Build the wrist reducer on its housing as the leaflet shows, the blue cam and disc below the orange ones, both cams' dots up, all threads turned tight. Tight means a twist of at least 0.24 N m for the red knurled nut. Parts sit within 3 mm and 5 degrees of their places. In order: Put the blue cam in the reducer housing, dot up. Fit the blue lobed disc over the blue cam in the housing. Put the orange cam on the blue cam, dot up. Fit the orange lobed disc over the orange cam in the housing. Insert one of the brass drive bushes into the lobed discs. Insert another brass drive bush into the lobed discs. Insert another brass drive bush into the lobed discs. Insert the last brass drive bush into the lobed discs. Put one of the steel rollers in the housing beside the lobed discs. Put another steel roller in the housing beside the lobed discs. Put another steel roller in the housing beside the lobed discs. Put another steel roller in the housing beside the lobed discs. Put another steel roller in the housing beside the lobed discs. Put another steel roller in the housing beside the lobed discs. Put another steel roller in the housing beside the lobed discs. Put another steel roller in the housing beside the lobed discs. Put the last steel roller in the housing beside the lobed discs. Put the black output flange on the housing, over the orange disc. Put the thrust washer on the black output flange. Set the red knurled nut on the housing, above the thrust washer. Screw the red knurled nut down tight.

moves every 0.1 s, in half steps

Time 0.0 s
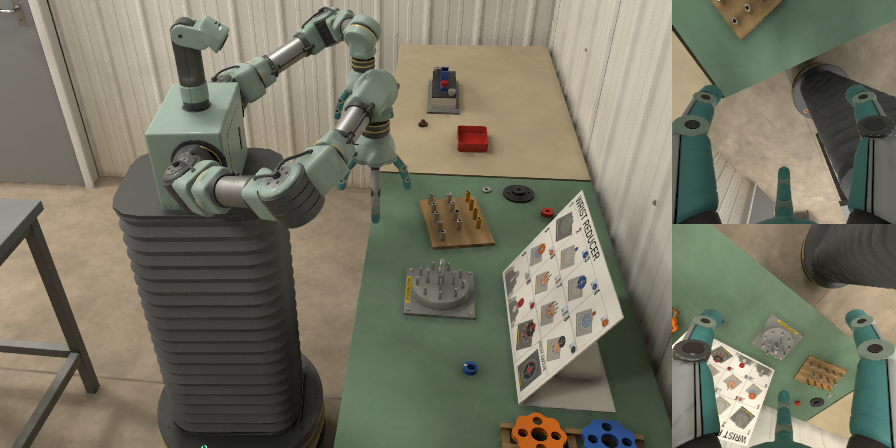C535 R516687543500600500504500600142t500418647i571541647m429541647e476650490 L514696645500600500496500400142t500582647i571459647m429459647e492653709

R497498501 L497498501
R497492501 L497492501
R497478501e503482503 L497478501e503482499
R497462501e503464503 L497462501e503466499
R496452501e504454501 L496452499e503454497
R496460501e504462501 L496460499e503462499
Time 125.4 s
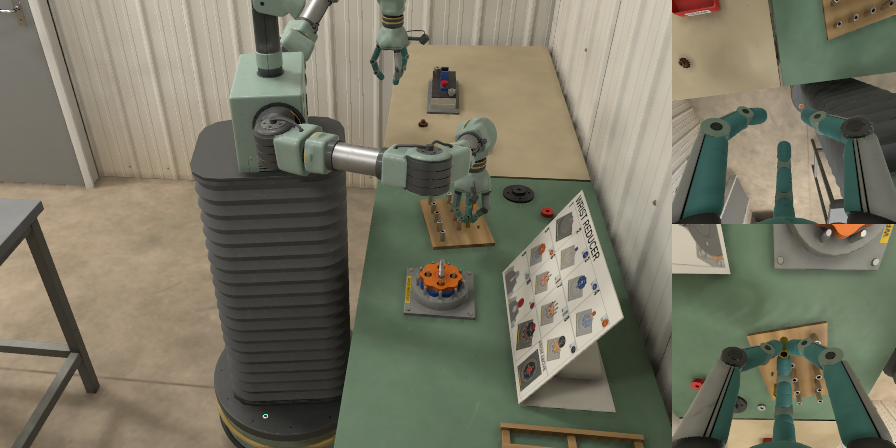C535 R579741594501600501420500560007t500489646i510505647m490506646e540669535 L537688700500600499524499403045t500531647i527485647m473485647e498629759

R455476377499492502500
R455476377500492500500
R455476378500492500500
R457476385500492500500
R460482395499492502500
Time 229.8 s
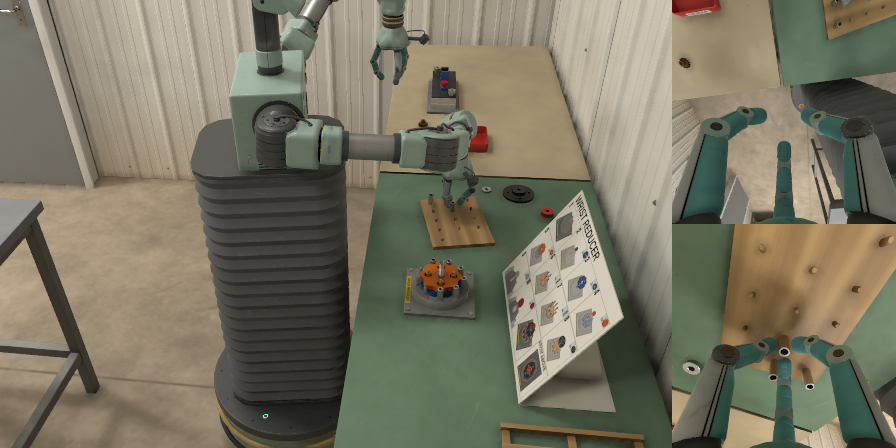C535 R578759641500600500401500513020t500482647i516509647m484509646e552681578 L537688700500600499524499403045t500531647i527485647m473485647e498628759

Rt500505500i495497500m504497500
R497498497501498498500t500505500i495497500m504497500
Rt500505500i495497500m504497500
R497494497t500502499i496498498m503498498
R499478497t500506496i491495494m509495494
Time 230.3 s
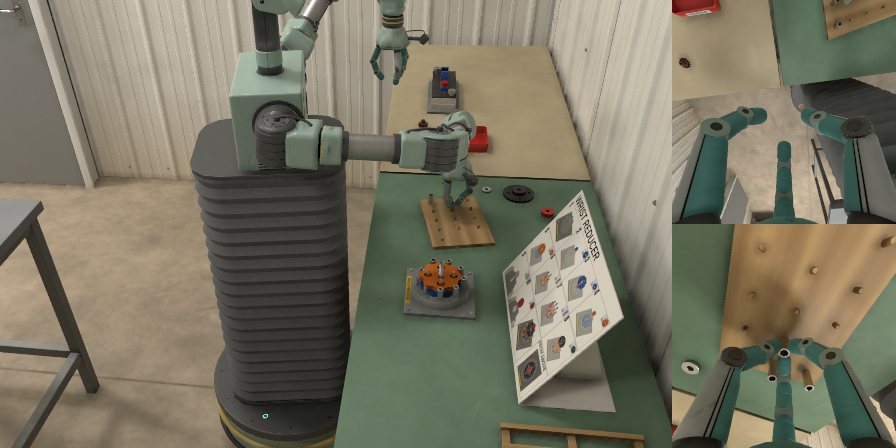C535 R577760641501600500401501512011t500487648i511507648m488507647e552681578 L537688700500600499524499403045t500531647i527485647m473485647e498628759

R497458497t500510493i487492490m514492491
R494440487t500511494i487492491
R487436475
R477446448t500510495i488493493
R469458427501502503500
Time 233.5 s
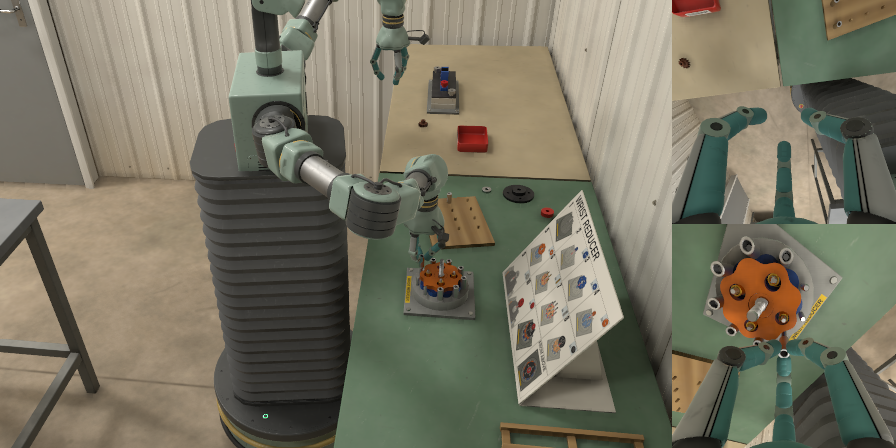C535 R546747565500600500401500513009t500488646i510506646m489506646e512671505 L537688700500600500524500403045t500531647i527485647m473485647e498628759

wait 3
R496500501501500498500
R496504501
R496508501
R498510499502500501500e502500501
R498512499504500501500
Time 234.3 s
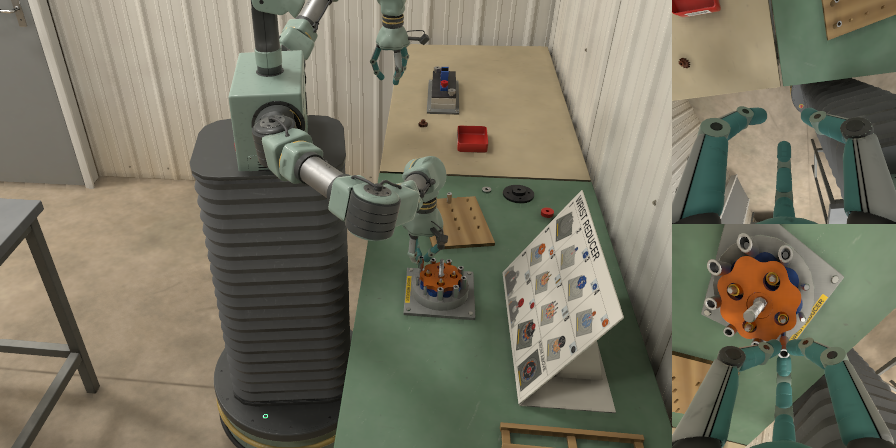C535 R546749565501600501401501513009t500488646i510506646m489506646e512671505 L537688700500600500524500403045t500531647i527485647m473485647e498628759

R501512498506500502500
R500510500507500504500
R500510500
R497510501502500501500
R497510501495500496500
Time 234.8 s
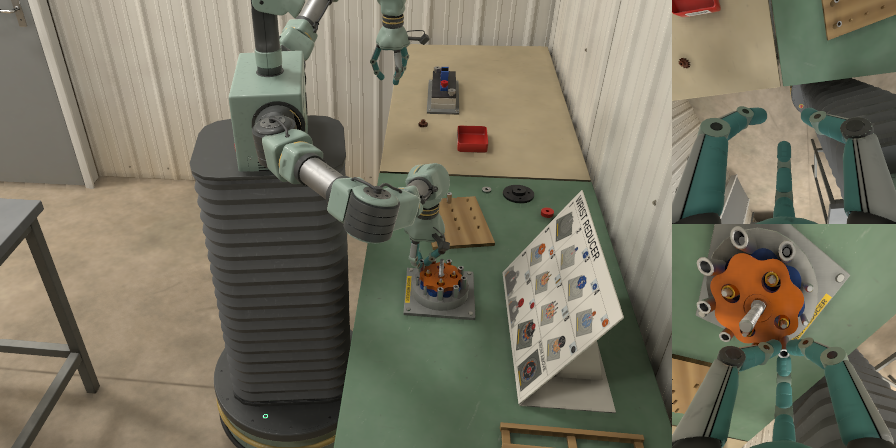C535 R546751565498600504401498513009t500488646i510506646m489506646e511673505 L537688700500600500524500403045t500531647i527485647m473485647e498628759

R497508503494500494500
R497504503
hold
hold
Rt500509496i490494495m511493494
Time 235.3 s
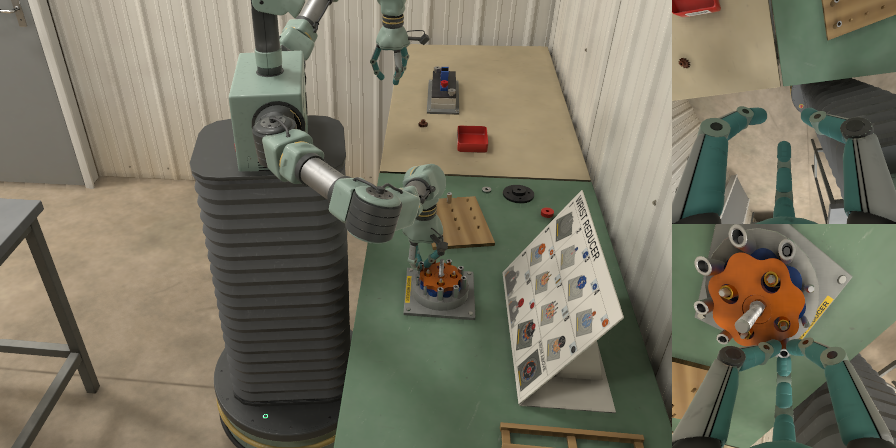C535 R546753565501600502401501513009t500488646i510506646m489506646e512673505 L537688700500600500524500403045t500531647i527485647m473485647e498628759

R498498499t500504498i496498498m505497497
R498498499500498500500t500499500i501500500m499500500
R497494501t500498500i501501500m498501500
R497478501497498501500t500497500i502501500m497501500
R498456506t500501500i499500500m501500500
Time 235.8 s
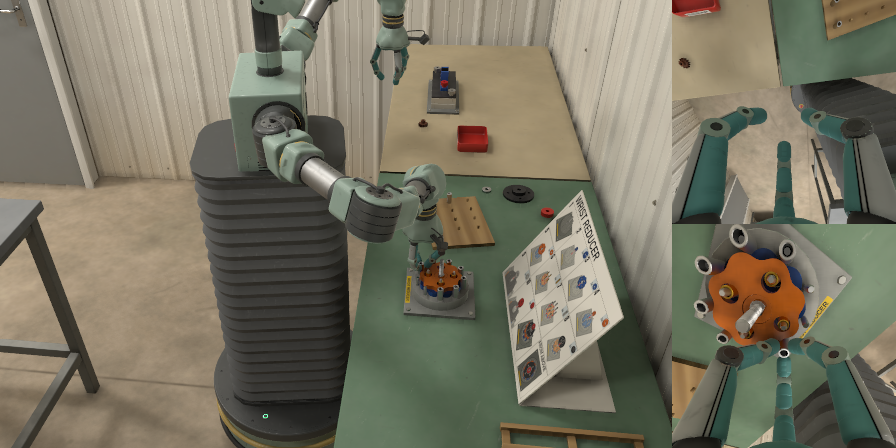C535 R546752565501600501401501512014t500485646i512507647m487507646e512673505 L537688700500600500524500403045t500531647i527485647m473485647e498628759

R503444518497500501500t500498500i502501500m498501500
R503444537497502501500t500496500i504503500m497502500
R510460566497506501500t500495500m496502500
R514476593500512500500i503502500
R520492616500516500500i502501500e594498587
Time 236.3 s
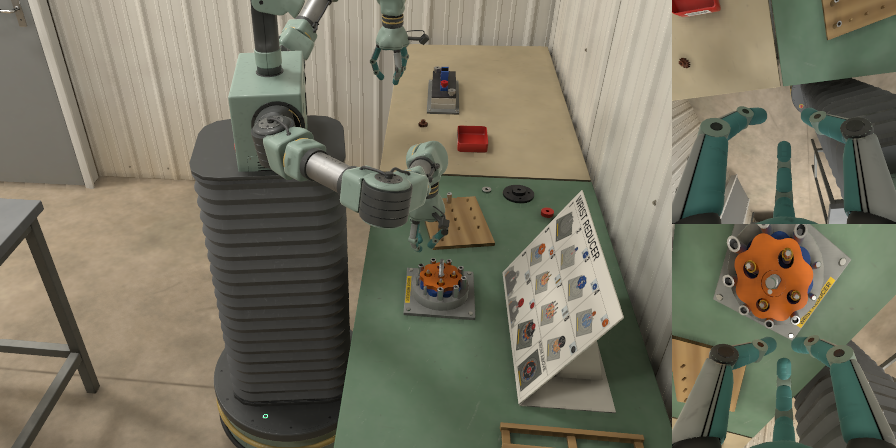C535 R548743574500600500401500515022t500481646i516510647m484509646e520668512 L537688700500600500524500403045t500531647i527485647m473485647e498628759

R522498627500516500500t500499500e599502605
R522500633500516500500
R521500633500516500500
R521500633502516501500
R521498631503516499500
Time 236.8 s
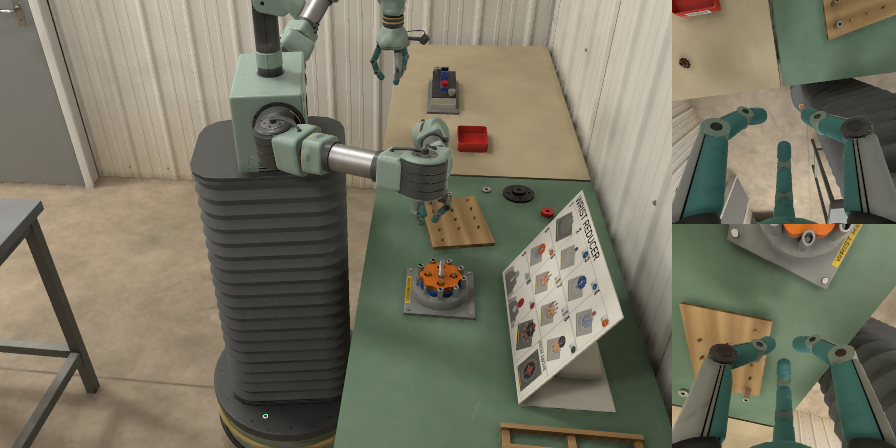C535 R553743602500600499404500527024t500480646i517510647m483510646e540669535 L537688700500600500524500403045t500531647i527485647m473485647e498628758

R523500631503516499500
R523500631501516498500
R522500633500516500500
R521500631500516500500
R521498624501514498500
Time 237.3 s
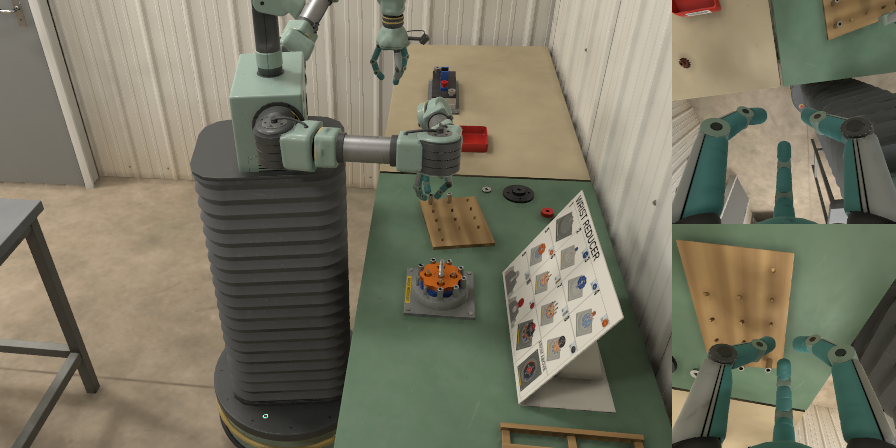C535 R558744628500600499407500537024t500480646i517510647m483510646e551673563 L537688700500600500524500403045t500531647i527485647m473485647e498628758

R518502615503514499500
R514510593503512499500
R511522571
R507534542501504498500
R504542520501502498500
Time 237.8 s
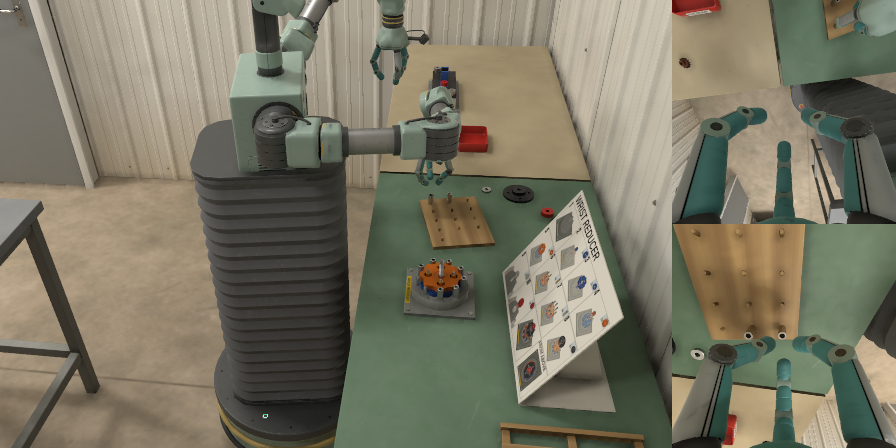C535 R563747651500600500411500545024t500480646i517510647m483510646e553676582 L537688700500600499524499403045t500531647i527485647m473485647e498628758

R498532506
hold
hold
R499498497
hold
R499500497500498500500
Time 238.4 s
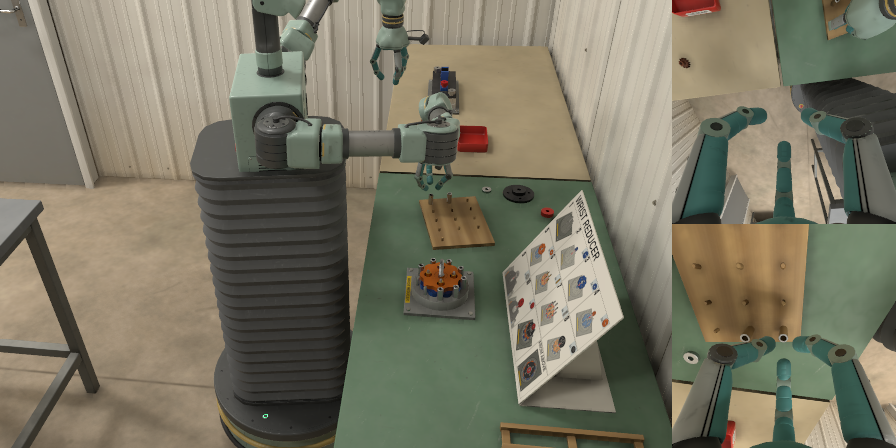C535 R563752652500600500411500546024t500480646i517510647m483510646e553679583 L537688700500600499524499403045t500531647i527485647m473485647e498628758

R499510497500492500500
R499524497500484500500
R499534497500486500500
R499536497
R499530497
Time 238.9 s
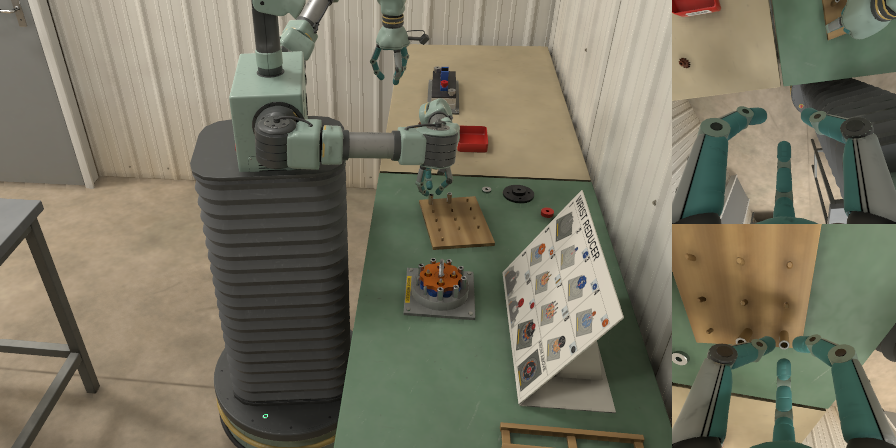C535 R563757652500600500408500539024t500480646i517510647m483510646e552682584 L537688700500600499524499403045t500531647i527485647m473485647e498628758

R498522499t500504500i497498500m503498500
R498512499500498500500i496498500m504498500
Rt500504500i496498500m504498500
Rt500504500i496497500m504498500
R497496497501498498500t500504500i496497500m504498500
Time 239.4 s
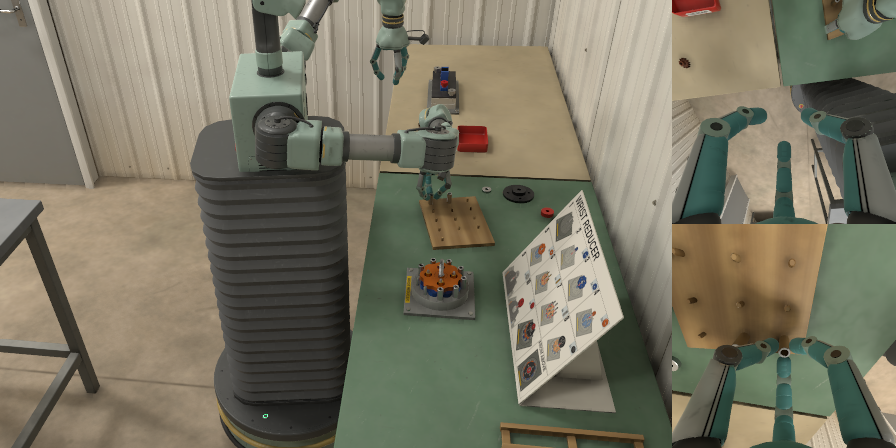C535 R563760652500600499407500538014t500485646i513508647m487507647e552685584 L537688700500600499524499403045t500531647i527485647m473485647e498628758

Rt500504500i496497500m504498500
R499494497t500500499i498499499m501499499
R499476497t500504497i493496496m506497496
R497456495t500508496i489494493m511494494
R494438486t500511495i487492492m514493492
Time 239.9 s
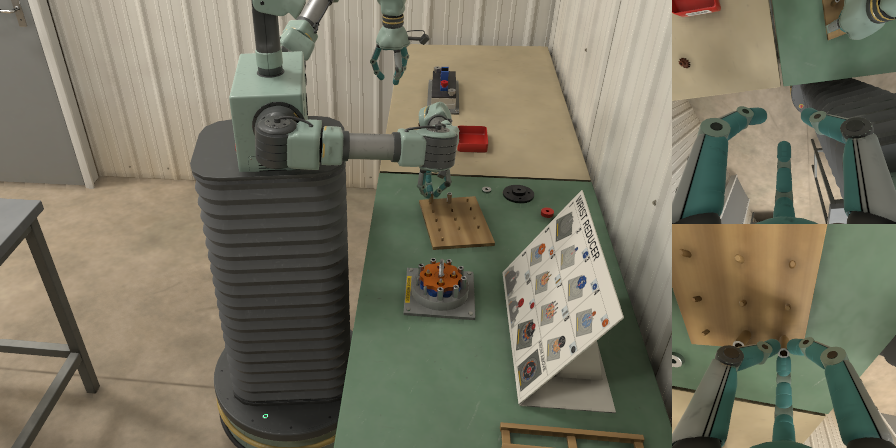C535 R563757652501600500407501537010t500487646i511506646m489506646e552682584 L537688700500600499524499403045t500531647i527485647m473485647e498628758

R491436470502502501500
R487448441501504503500
R481462414499506502500m512493493
R477476390499506502500
R473480376500506500500
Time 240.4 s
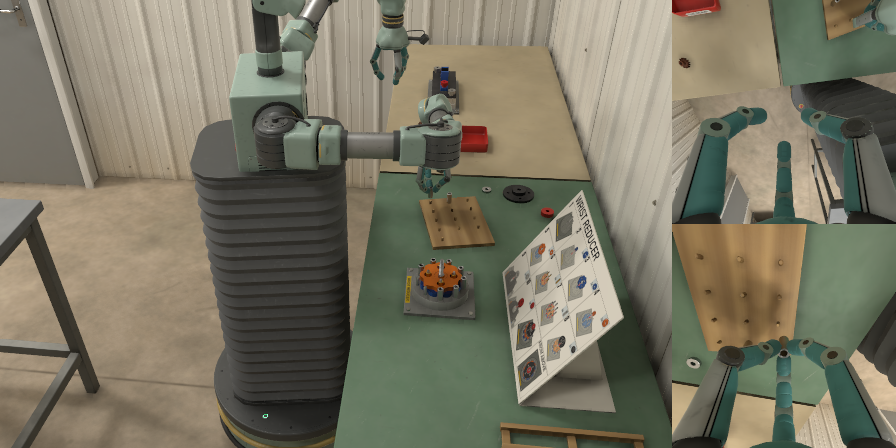C535 R560747639500600500408500540009t500488646i511506646m489506646e552675570 L537688700500600499524499403045t500531647i527485647m473485647e498628758

R471484367500508500500
R472484365500508500500
R472484365500508500500
R471484367500506500500
R469484366497506501500
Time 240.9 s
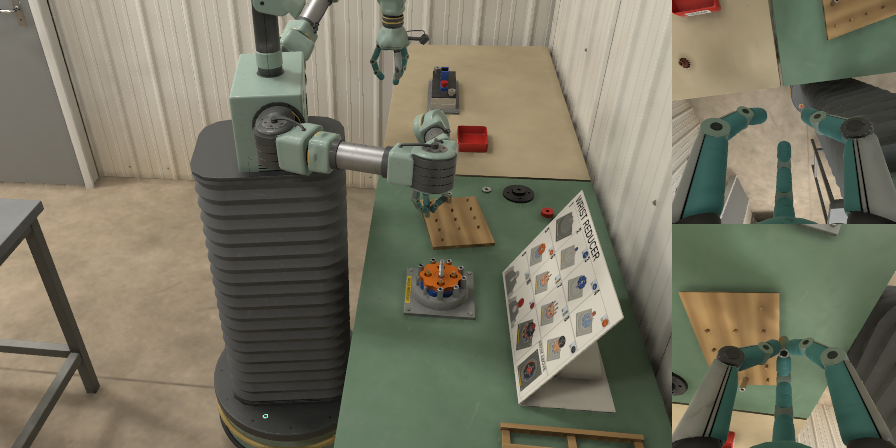C535 R555744611501600501411500545009t500488646i511506646m489506646e544673542 L537688700500600499524499403045t500531647i527485647m473485647e498629759

R470484364497506501500
R470484364499506502500e418480381
R472484365500508500500
R471484367500508500500
R471486369498508499500
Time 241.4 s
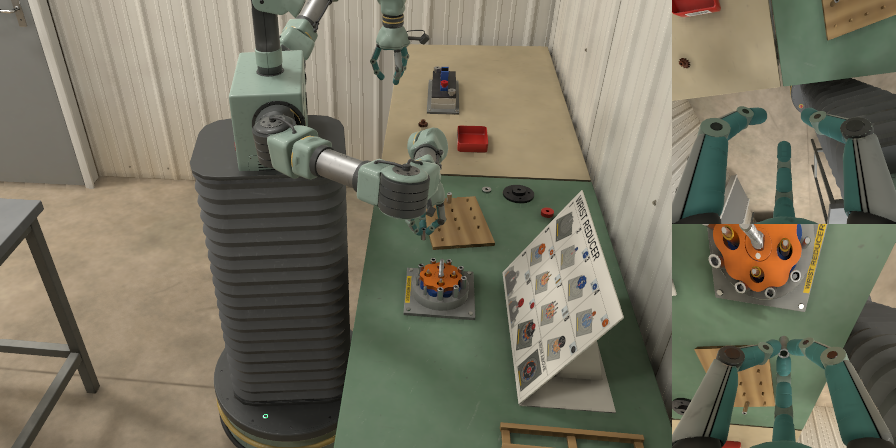C535 R549741582501600501413500549009t500488646i511506646m489506646e525669516 L537688700500600499524499403045t500531647i527485647m473485647e498628759

R471486373499506502500
R474488385499506502500
R479502407
R484520432498504499500
R490536459
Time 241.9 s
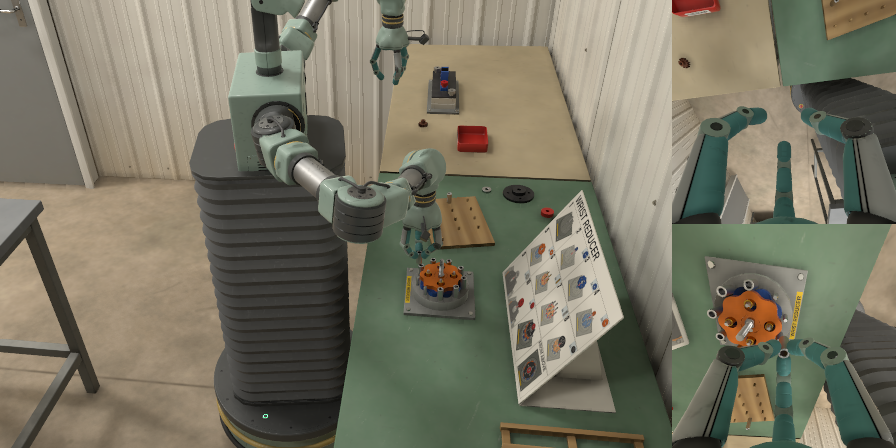C535 R543741558500600501415499553009t500488646i511506646m489506646e504670501 L537688700500600500524500403045t500531647i527485647m473485647e498628759

R494542479
R498530493
hold
R498502499
hold
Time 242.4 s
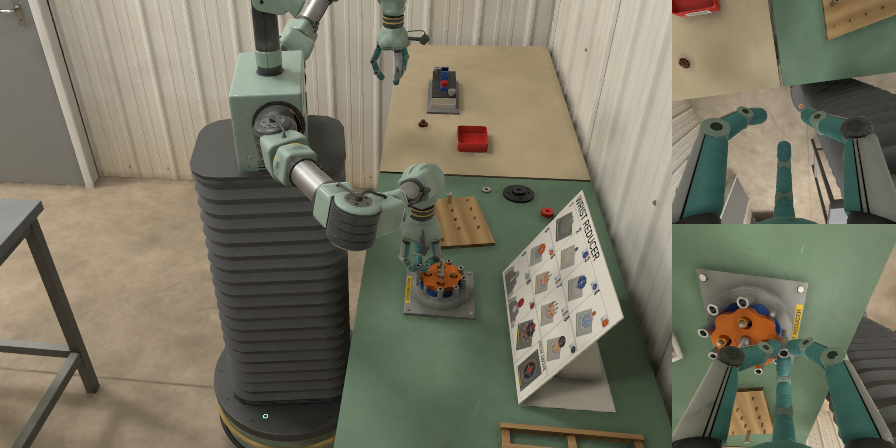C535 R543747555500600500415500553009t500488646i511506646m489506646e502673500 L538688700500600500524500403045t500531647i527485647m473485647e498628759

hold
R497498501
R497500503
R497504503
R497508501
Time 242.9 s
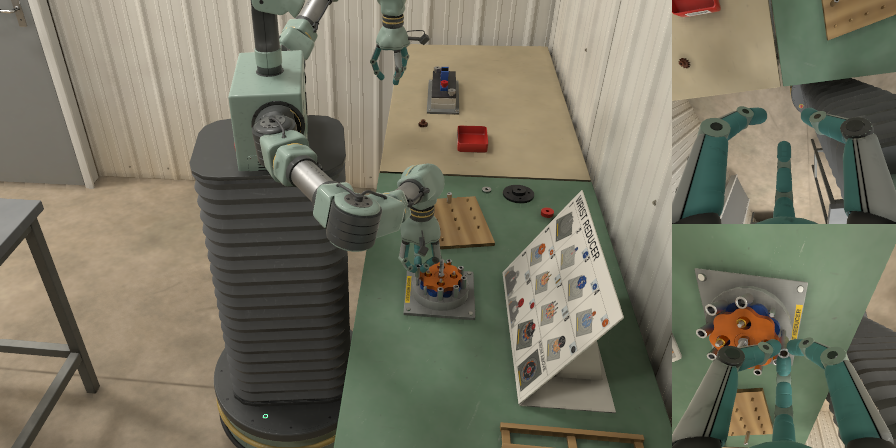C535 R543748556500600500415500553009t500488646i511506646m489506646e503673500 L537688700500600500524500403045t500531647i527485647m473485647e498628759

R497510501
R498510499501500503500
R497510501503500505500i488491492
R500512500504500508500
R500512500
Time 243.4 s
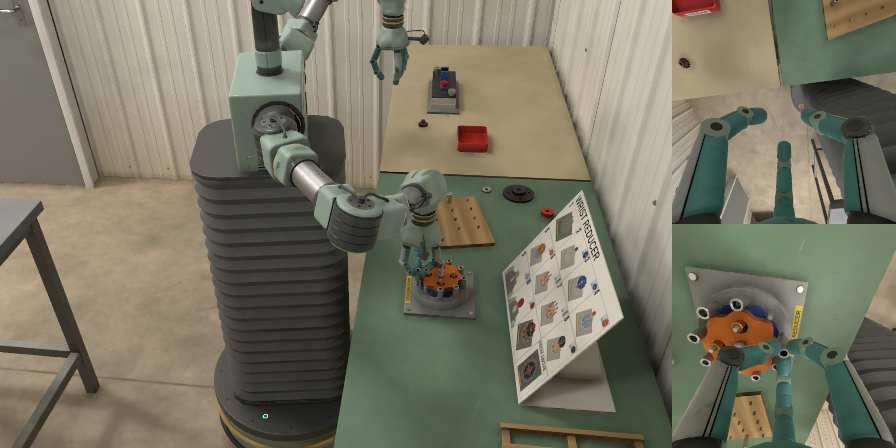C535 R543751555497600501415497553009t500488646i511506646m489506646e503674500 L537688700500600500524500403045t500531647i527485647m473485647e498628759

R500510500
R496510501499500497500
R496508501496500492500
R495506503
hold
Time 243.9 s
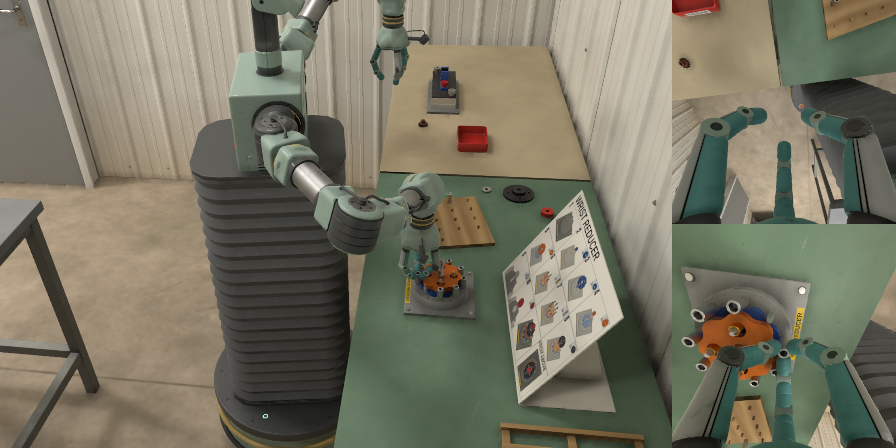C535 R543753556499600500415499553009t500488646i511506646m489506646e503675500 L537688700500600500524500403045t500531647i527485647m473485647e498628759

hold
hold
Rt500508496i491493494m510495494
Rt500503499i496497498m504498498
R498498499500498500500t500499500i501500500m499500500
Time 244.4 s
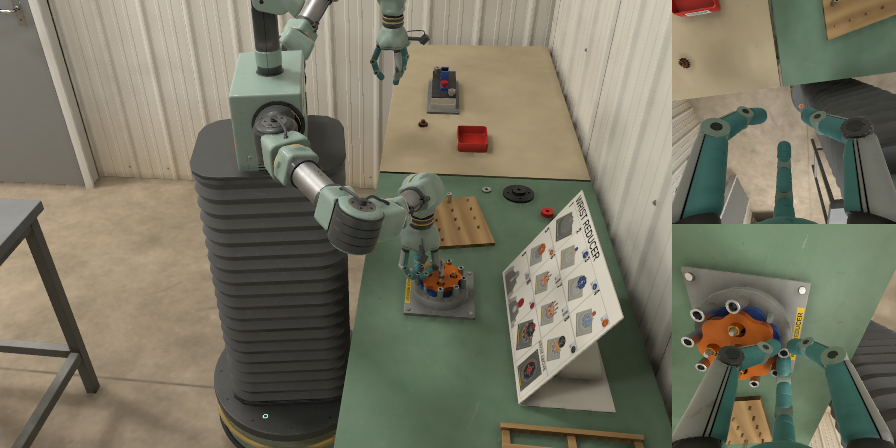C535 R543753556499600500415499553009t500487646i511506646m489506646e504675500 L537688700500600500524500403045t500531647i527485647m473485647e498628759

R498494499t500498500i502501500m498501500
R497476501t500497500i502502500m497502500e504484501 Le503500497
R498456506t500501500i499500500m501500500
R504442520t500497500i503502500m497502500
R509444537501498498500t500496500i504502500m496502500
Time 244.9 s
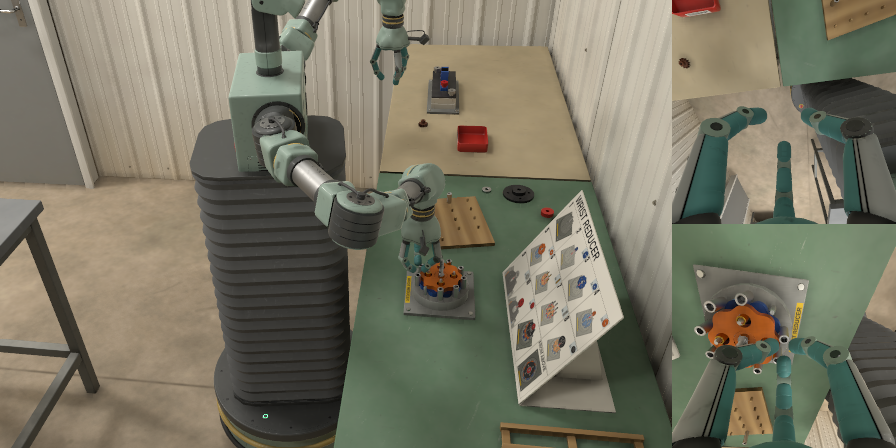C535 R543747557500600500415500552016t500484646i514508646m486508646e504672500 L537688700500600500524500403045t500531647i527485647m473485647e498628759

R520460567500492500500
R530478591498486499500
R537492615498484499500t500499500i501501500
R539498626500484500500m499501500
R542498631500484500500e608494602
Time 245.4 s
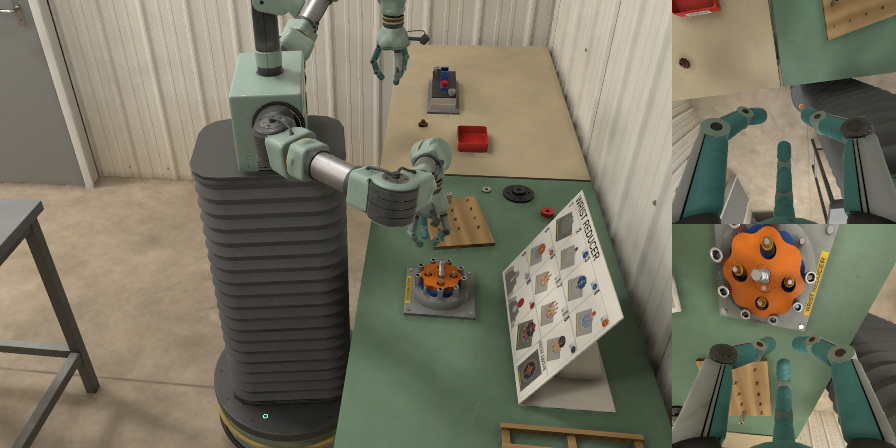C535 R551743578500600499410500544023t500480646i517510646m483510646e522670513 L538688700500600500524500403045t500531647i527485647m473485647e498628758

R542498631502482501500
R541498629501482498500
R541500629501484498500
R541500629501484498500
R542498631502484501500
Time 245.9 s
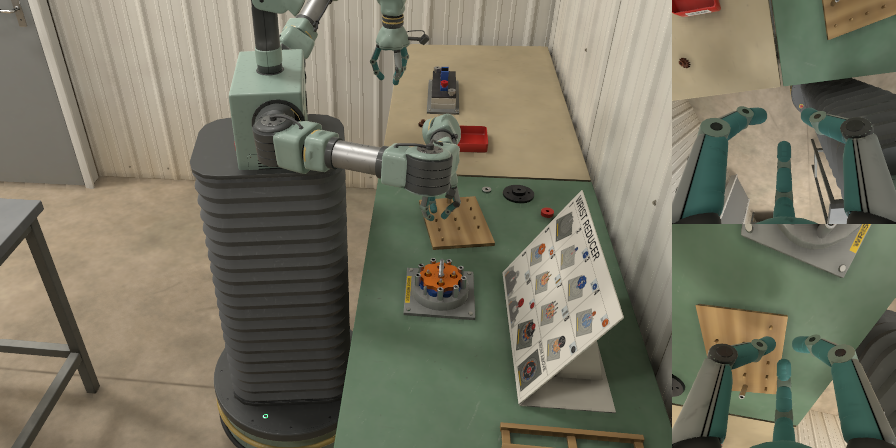C535 R561743606500600499405500532024t500480646i517510646m483510646e541670538 L537688700500600500524500403045t500531647i527485647m473485647e498628759

R541498629502484501500
R543498629503484499500
R541498629501484498500
R541498629501484498500
R539500622501484498500
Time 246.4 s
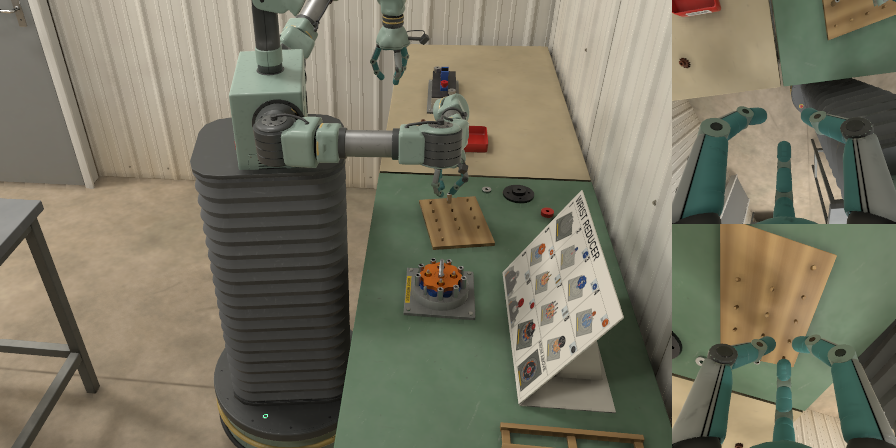C535 R569744632499600499402500521024t500480646i517510646m483510646e551671566 L537688700500600500524500403045t500531647i527485647m473485647e498627759

R537502613501484498500
R530510591501488498500
R522520568501490498500
R512534540
R506540521
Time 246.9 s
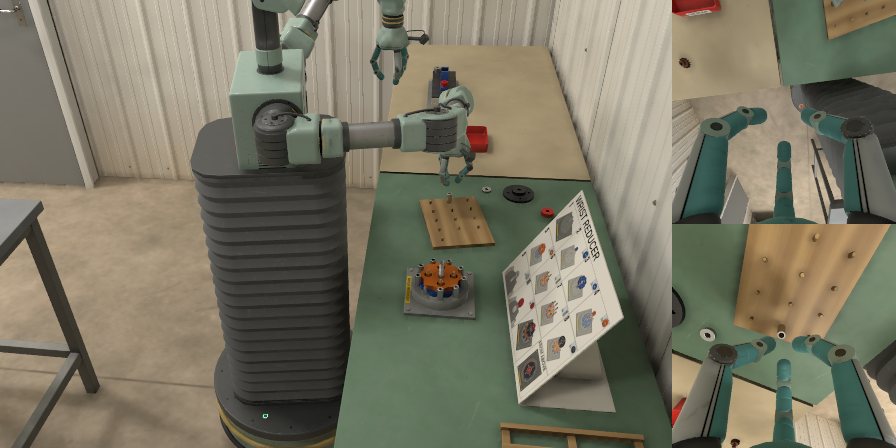C535 R576748652500600499401500512024t500480646i517510646m483510646e553673586 L537688700500600499524499403045t500531647i527485647m473485647e498627759

R502532507
hold
hold
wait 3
R497496497
R497496495
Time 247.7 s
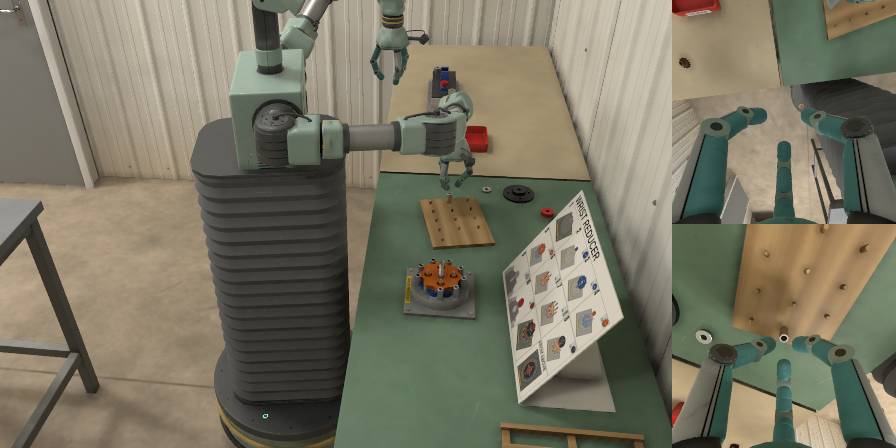C535 R577751652500600500401500512024t500480646i517510646m483510646e552677588 L537688700500600499524499403045t500531647i527485647m473485647e498627759

hold
hold
R497498497
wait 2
R497508497502518501500
R498520499502534501500
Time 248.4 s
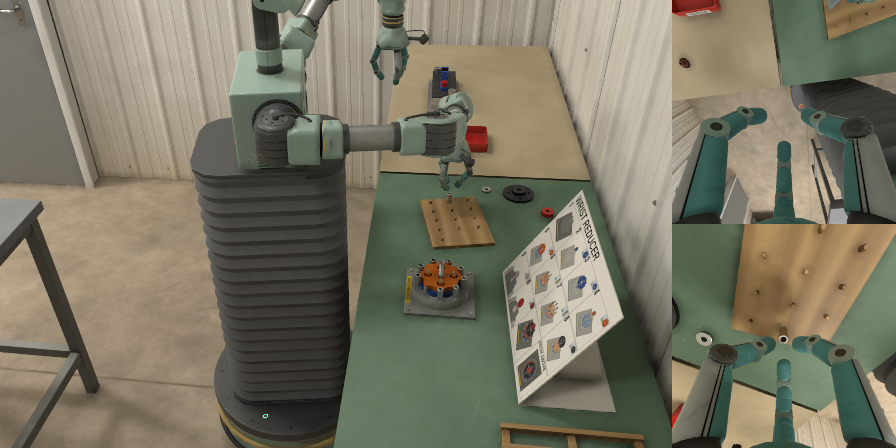C535 R577752652500600500401500517024t500480646i517510646m483510646e552677588 L537688700500600499524499403045t500531647i527485647m473485647e498627759

R498532499500536500500
R498538499500522500500
R498534499
R497528497t500504500i497498500m503499500
Ri496498500m503498500
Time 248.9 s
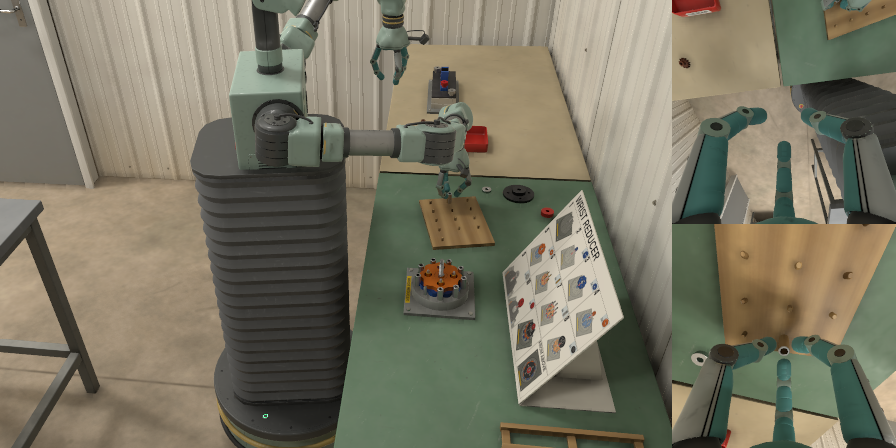C535 R577760652500600500405500530021t500482646i516509646m484510646e552683588 L537688700500600499524499403045t500531647i527485647m473485647e498627759

R497504497t500504500i496498500m503498500
R499498497500498500500t500504500i496498500m504498500
Rt500504500i496498500m504498500
Rt500504500i496497500m504498500
R496494499500498500500t500499500i498499500m499500500
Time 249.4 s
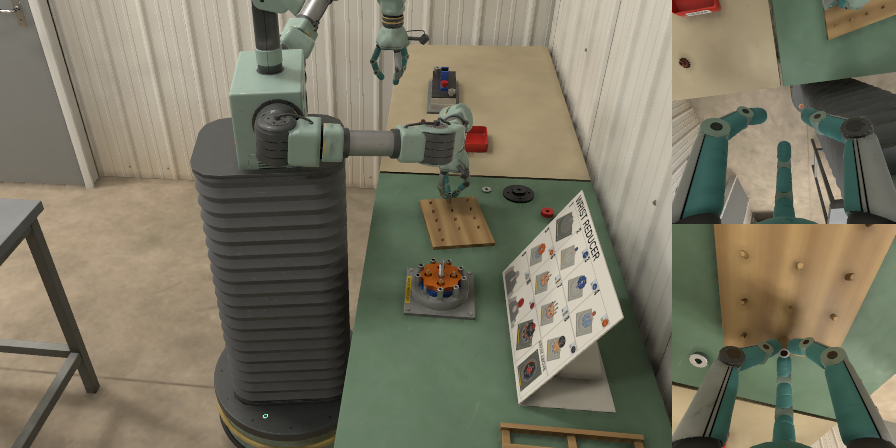C535 R577760652500600500404500529011t500487647i511507647m487507647e552683589 L537688700500600499524499403045t500531647i527485647m473485647e498627759

R497478497t500503498i495497497m505497497
R497458497t500508496i490494494m510494494
R496440486501502498500t500511494i487492491m514492492
R490434472i488493492m513493493
R482444446500502500500t500510495
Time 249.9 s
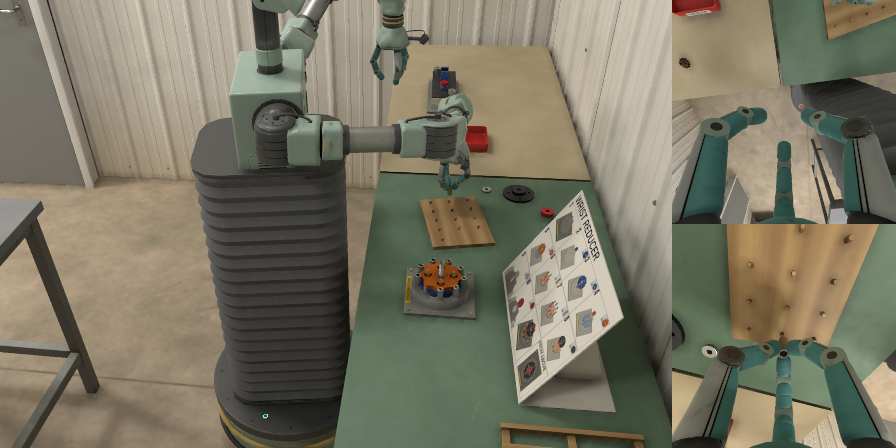C535 R576751650501600500404501529009t500488646i510506646m488506646e553678586 L537688700500600499524499403045t500531647i527485647m473485647e498627759

R477458421
R470472396
R467478380
R463478373
R462478370
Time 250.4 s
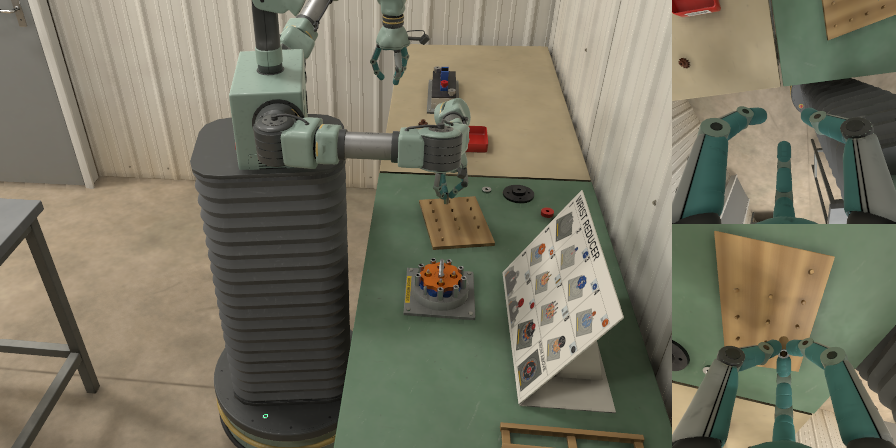C535 R570745627500600500404500529009t500488646i510506646m488506646e551672563 L537688700500600499524499403045t500531647i527485647m473485647e498627759

R460478370
R462480370
R462480370
R462480370
R462480370
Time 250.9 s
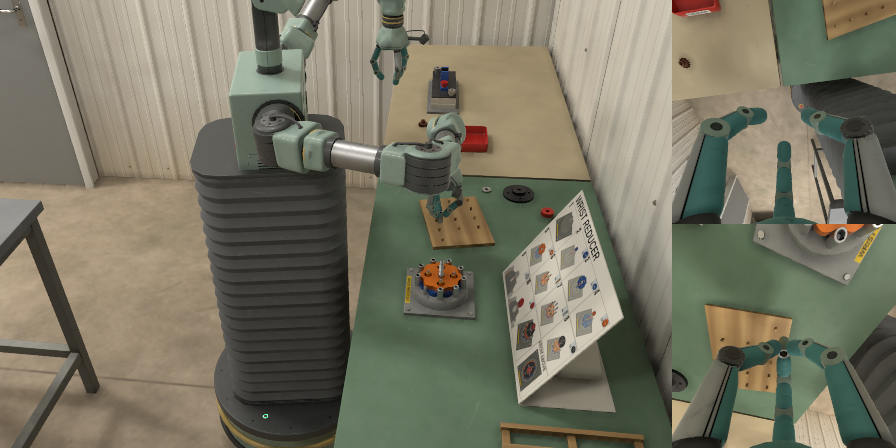C535 R561741599500600500404500529009t500488646i510506646m488506646e541668536 L537688700500600499524499403045t500531647i527485647m473485647e498628759

R461480372
R461480372
R461480372
R462480370
R463480373
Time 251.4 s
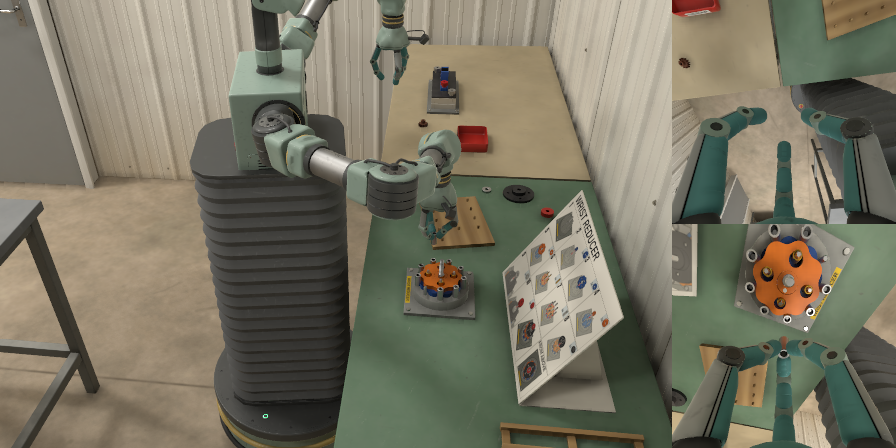C535 R553737571500600500404500529009t500488646i510506646m488506646e521666513 L537688700500600499524499403045t500531647i527485647m473485647e498628759

R464482377
R466486388
R471498407
R477514428
R485532449
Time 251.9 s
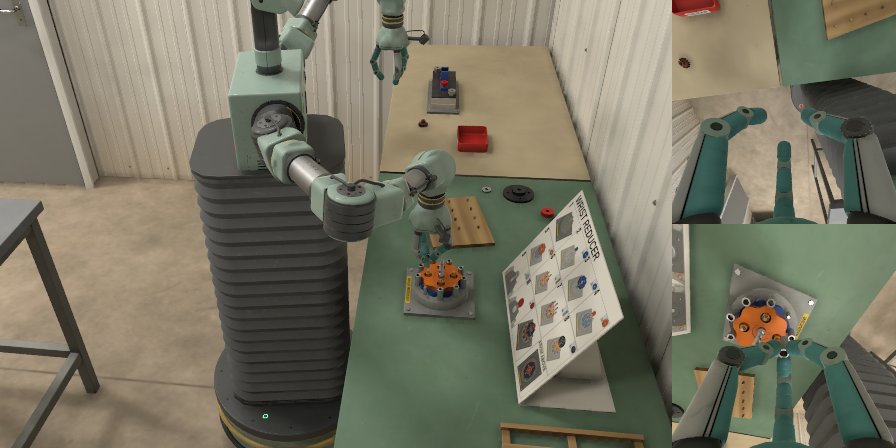C535 R547736551500600500404500529009t500488646i510506646m488507646e501667499 L537688700500600500524500403045t500531647i527485647m473485647e498628759

R490546465
R493552481
R495548490
R497532497
hold
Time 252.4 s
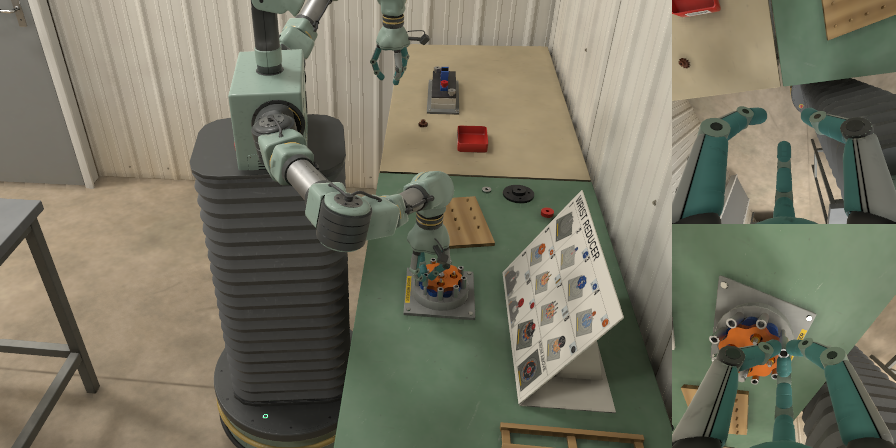C535 R546747546500600500404500529009t500488646i510506646m489507646e498671498 L537688700500600500524500403045t500531647i527485647m473485647e498628759

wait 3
R497498501
R497498503
R498498506
hold
hold
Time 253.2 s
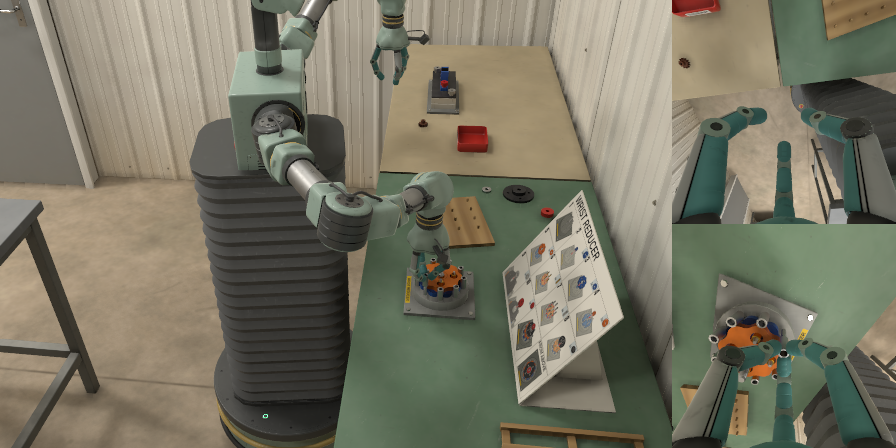C535 R546747547500600500404500529009t500488646i510506646m489507646e498671498 L537688700500600500524500403045t500531647i527485647m473485647e498628759

R497498501
hold
Ri489493494m512492493
R496498499
R496500499
R496504499
R498508499
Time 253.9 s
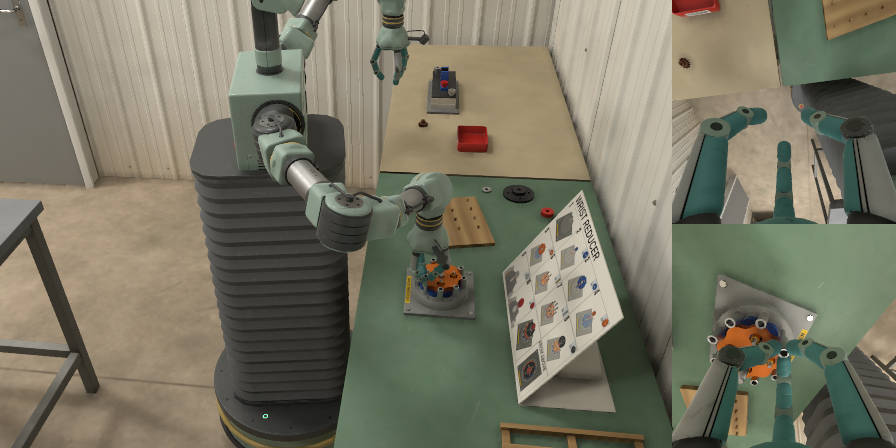C535 R546748547500600500404500529009t500488646i510506646m489506646e498672498 L537688700500600500524500403045t500531647i527485647m473485647e498628759

R498510499
R499510502499500504500
R499510502498500506500e522496511 Le501500498
R499510502498500508500
R499510502
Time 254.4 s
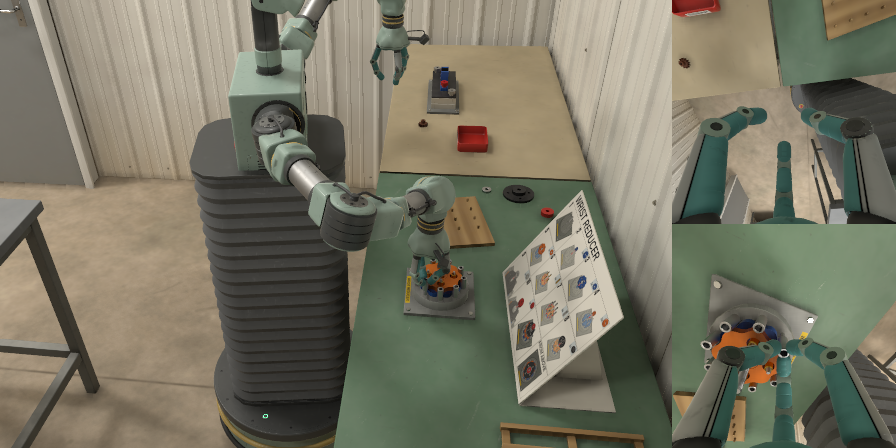C535 R546751546497600499404497529009t500488646i510506646m488506646e501672499 L537688700500600500524500403045t500531647i527485647m473485647e498628759

R497510501500500500500
R496510501502500494500
R494510500502500492500
hold
hold
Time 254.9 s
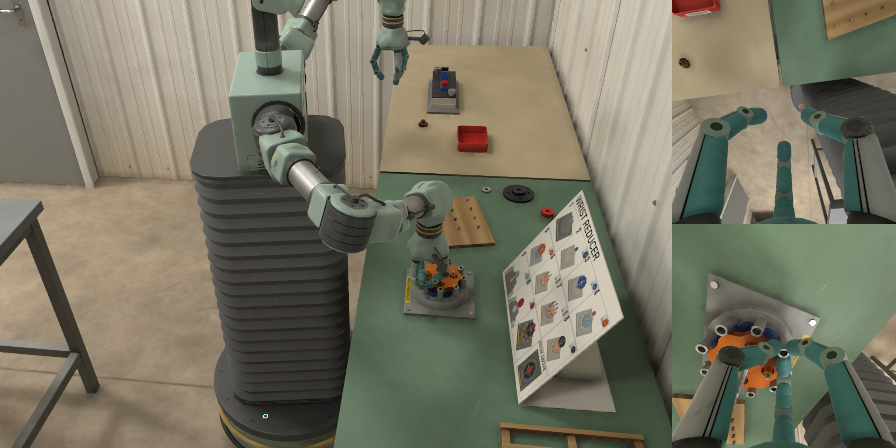C535 R546753547499600500404499529009t500488646i510506646m489506646e500673498 L537688700500600500524500403045t500531647i527485647m473485647e498627759

hold
Rt500509496i490494494m511493494
Rt500504498i495497497m505497497
R497498501498498499500t500499500i501500500m499500500
R497494501t500498500i501501500m498501500
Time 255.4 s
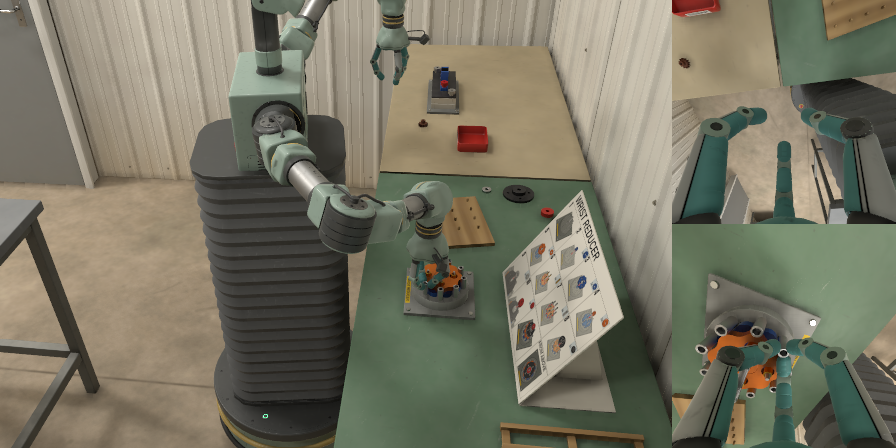C535 R546753547500600500404500529011t500487646i511506646m488507646e500673498 L537688700500600500524500403045t500531647i527485647m473485647e498627759

R497478501t500497500i502501500m498501500
R497456501i502501500m498501500
R500432500503500499500i502501500m499501500
R497418501t500499500i503502500
R498420499t500499500m499501500
